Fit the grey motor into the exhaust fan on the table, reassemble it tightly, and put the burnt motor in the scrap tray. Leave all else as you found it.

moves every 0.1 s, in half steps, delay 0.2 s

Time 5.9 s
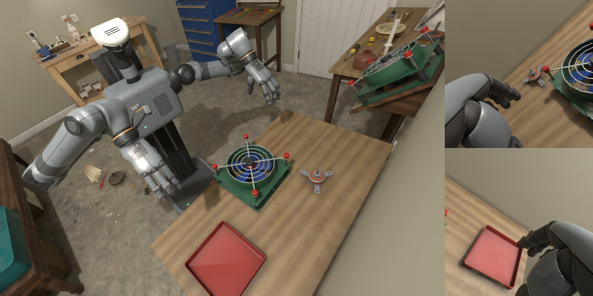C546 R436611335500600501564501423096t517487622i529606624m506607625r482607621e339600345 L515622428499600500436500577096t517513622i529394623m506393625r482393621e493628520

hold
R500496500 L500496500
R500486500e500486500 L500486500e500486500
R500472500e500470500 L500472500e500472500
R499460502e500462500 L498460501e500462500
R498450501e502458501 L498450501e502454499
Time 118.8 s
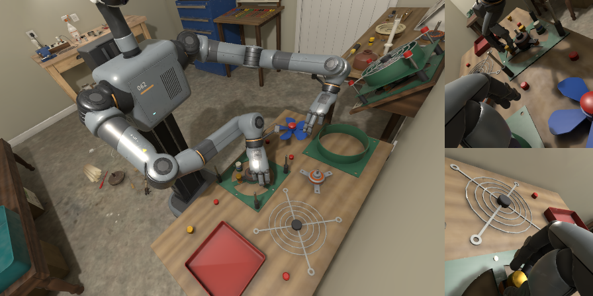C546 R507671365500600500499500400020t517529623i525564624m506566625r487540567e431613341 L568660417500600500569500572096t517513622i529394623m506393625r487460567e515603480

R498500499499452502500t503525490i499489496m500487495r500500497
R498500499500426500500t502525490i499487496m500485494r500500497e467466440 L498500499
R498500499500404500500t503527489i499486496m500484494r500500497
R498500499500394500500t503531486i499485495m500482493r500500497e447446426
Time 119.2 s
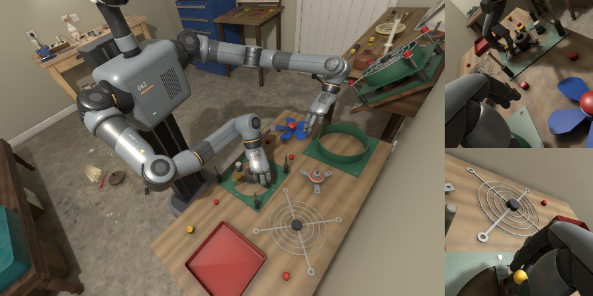C546 R507671366500600500518500402015t518533622i525563623m506566624r487540564e429611338 L568660417500600500569500572096t517513622i529394623m506393625r487460567e515603480

R498500499500390500500t504535482i499483493m500480491r500500497
R498500499500390500500t505537481i499483493e444442442
R499500498502396501500m500480490r500501498
R499500498502416501500r500501498
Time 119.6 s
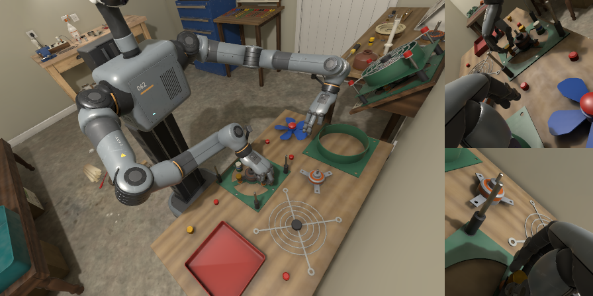C546 R506671366500600499587500451014t517533622i525562623m506565624r487540559e416597320 L568660417500600500569500572096t517513622i529394623m506393625r487460567e515604480

R501498498500440500500t503529487i499487495m500484493e488458484
R502498499500470500500t501510497i500496499m500494498r500499501
R502498499500496500500t500499500i500501500m500501500
R502496499501508498500t500499500
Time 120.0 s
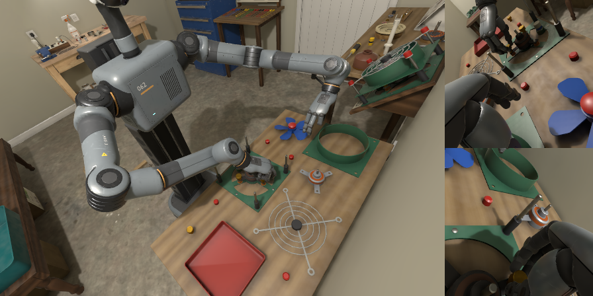C546 R505671366500600500600500505015t518532623i525562623m506565624r487541557e412589316 L568660417500600500569500572096t517513622i529394623m506393625r487460567e515604480

R502496499501514498500t500499500i500502500m500502500
R502498499500528500500t500499500i500502500m500502500
R502498501500546500500t500494499i501506500m500505500r500500501
R502500501500570500500t499490500i501509501m500507500r500500504e523536521
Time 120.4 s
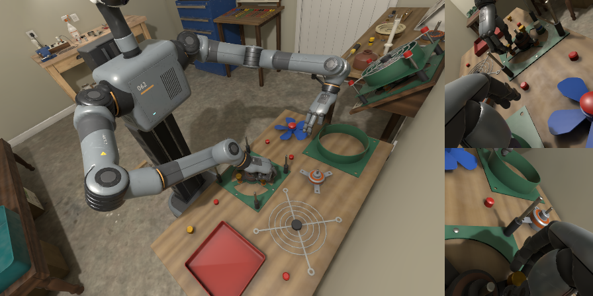C546 R506671366501600500600499500020t518529623i525564624m506567624r487540559e412590316 L568660417500600500569500572096t517513622i529394623m506393625r487460567e515604480

R502500501500586500500m500505500r500500505
R502498499500576500500t500495501r500500505
R501496496500556500500t501496501r500500504
R499496498500530500500t501496501i500501500e517508513
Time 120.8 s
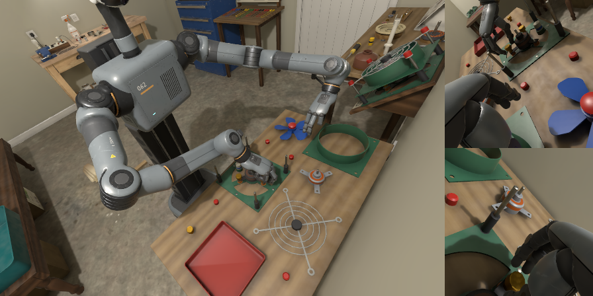C546 R507670365500600500585500447034t516522623i526573625m506574624r487540563e418600322 L568660417500600500569500572096t517513622i529394623m506393625r487460567e515604480

hold
Rt500499500
hold
hold
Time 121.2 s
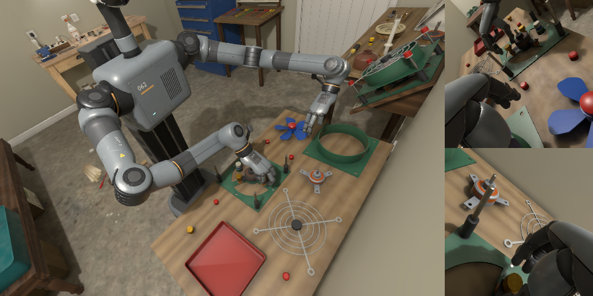C546 R507669365500600500573500431038t517519624i526574625m506574624r487540566e420601324 L568660417500600500569500572096t517513622i529394623m506393625r487460567e515604480

hold
hold
hold
Rt499499500
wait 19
Rt500499501
hold
hold
hold
hold
hold
Rt500499499
hold
hold
hold
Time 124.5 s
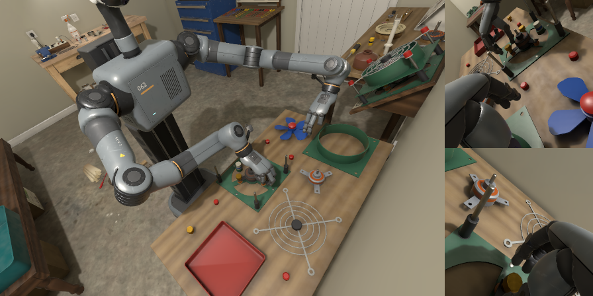C546 R506669365500600500573500432037t517520624i526574625m506574624r487540566e420601324 L568660417500600500569500572096t517513622i529394623m506393625r487460567e515604480

R500500500t499499500
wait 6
Rt500499501
hold
hold
hold
hold
hold
Rt501498500
hold
hold
hold
hold
Rt500498499
R500502494
R502506478
R508506465t500499500
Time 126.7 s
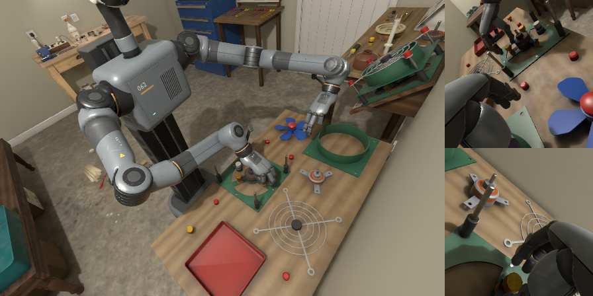C546 R507670365500600500573500432038t517519623i526574625m506574624r487540566e420601324 L568660417500600500569500572096t517513622i529394623m506393625r487460567e515604480

R512502466t500501500
R517500472t500504500
R527498481t500508500
R535498496t502510500
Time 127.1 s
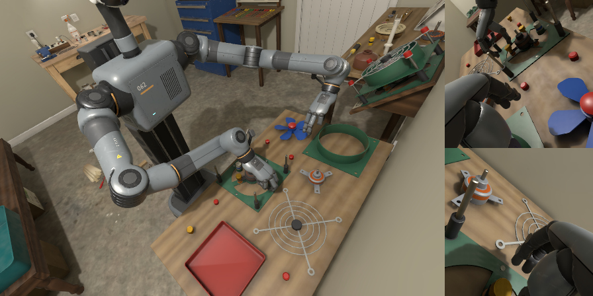C546 R508671358500600500573500432045t515512623i526574625m506574624r487540566e418601322 L568659417500600500569500572096t517513622i529394623m506393625r487460567e515604480

R533498514t505511500
R525498530t508509500
R508500538t508502501e521502514
R491500537t506497501
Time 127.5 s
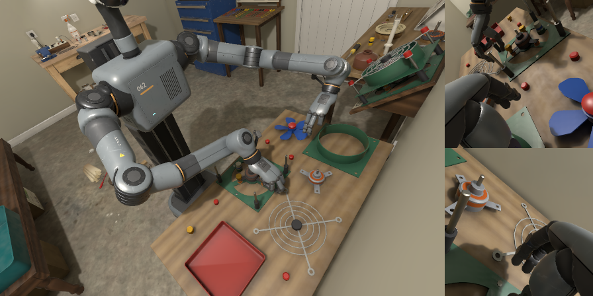C546 R514670358500600500573500432031t515527622i526574625m506574624r487540566e422601325 L568660417500600500569500572096t517513622i529394623m506393625r487460567e515604480

R476502526t502494501
R467502513t500492501
R466502494500502500500t497490501 L499498498
R471502479t495491501 L499498496
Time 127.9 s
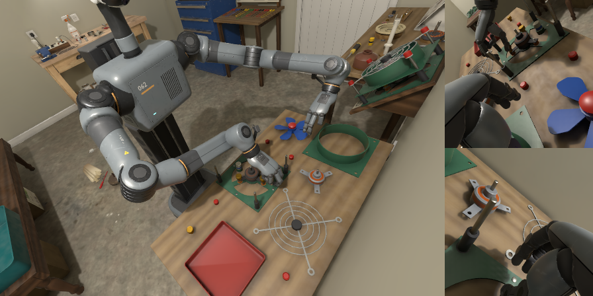C546 R511670364500600500573500432031t523526623i526574625m506574624r487540566e422602325 L568660418500600500569500573096t517513622i529394623m506393625r487460567e515604481

R483502466t493494501
R500500465t493499500
R517498472t495503499
R526498483t498505499e513490504
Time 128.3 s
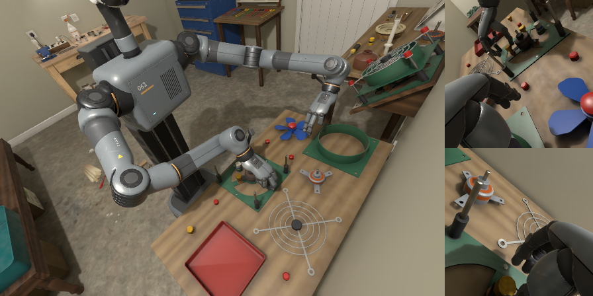C546 R507671360500600500572500431044t518513624i526574625m506574624r487540566e418601323 L568659417500600500569500572096t517513622i529394623m506393625r487460567e515604480

R532498499t500506499 L501502504
R532498513t503506500
R523498528t506506500
R510500538t508503501
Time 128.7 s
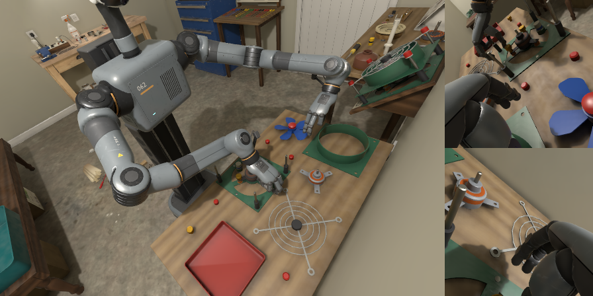C546 R512670356500600500572500431040t510517623i526574625m506574624r487540566e420600323 L568660417500600500569500572096t517513622i529394623m506393625r487460567e515604480

R493502540t508498501
R478502533t506493502
R465504519t503489502
R462504501t499486502
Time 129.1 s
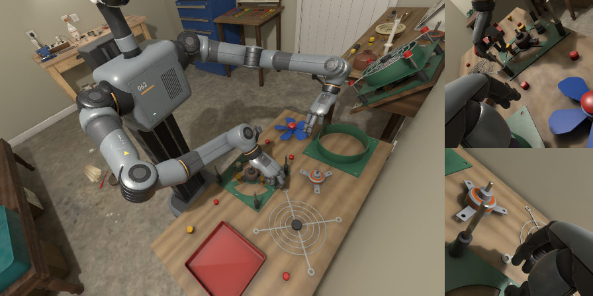C546 R513670363501600500573500431027t521530622i526574625m506574624r487540566e423602326 L569660417500600500569500572096t517513622i529394623m506393625r487460567e515604480

R468504480t496487501e478494483
R480504467t494491500e480486482 L499498496
R497500466t494498500 L499500496
R514498473t496502500
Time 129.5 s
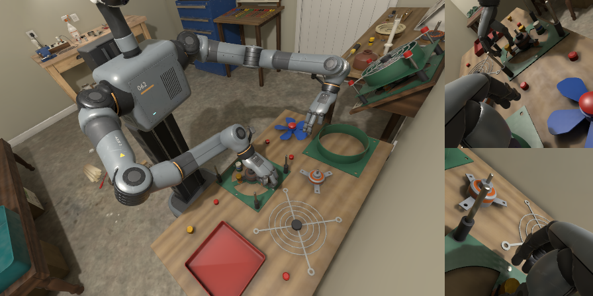C546 R507670361500600500572500431045t520513624i526574625m506574624r487540566e419601323 L568659417500600500569500573096t517513622i529394623m506393625r487460567e515604480

R526498483t497505500
R530498498t500507499 L501500502
R532498513t503509499 L501500504
R526498526t506509500
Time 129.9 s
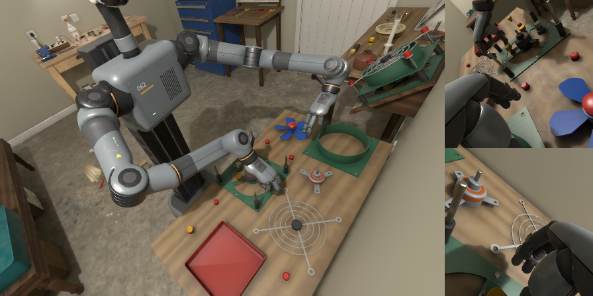C546 R510670356500600500572500431046t512511624i526574625m506574624r487540566e419600322 L568660416500600500569500572096t517513622i529394623m506393625r487460567e515604480

R512500539t509506500
R495500544t509500501 L501500504
R479502537t507495502
R466502523t504490502e492500493 L498498499
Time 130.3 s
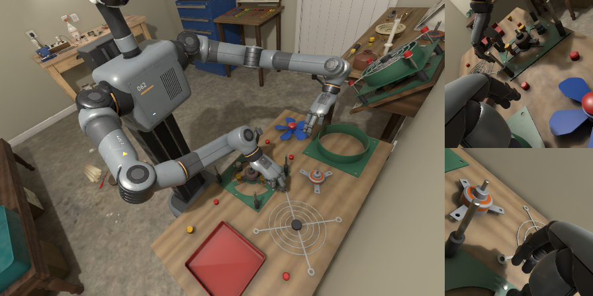C546 R515670360500600500573499431029t515528622i526574625m506574624r487540566e423601325 L568660417500600500569500572096t517513622i529394623m506393625r487460567e515604480

R457498510t500488502
R460496503t497491501
R477498500t496496500 L499500496
Rt496500500 L501500498
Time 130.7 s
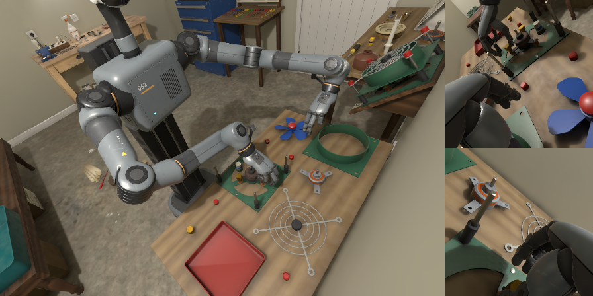C546 R508669365501600500573499431038t521519624i526574625m506574624r487540566e422601325 L568660417500600500569500573096t517513622i529394623m506393625r487460567e515604481

Rt497501500
Rt498502500
R500500500
R500500500
